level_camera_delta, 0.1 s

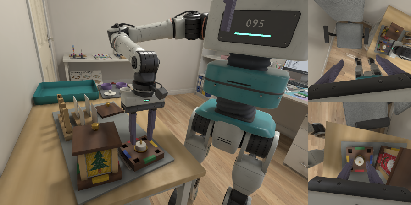R -19 349 481, 0 100 0, -89 0 -46, 50. L 186 -14 295, 0 100 0, -82 0 57, 128. Base. Camera 428, 3 40 91, 100 -7 0

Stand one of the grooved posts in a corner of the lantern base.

R488449505500500500486 L500500500 B500500500
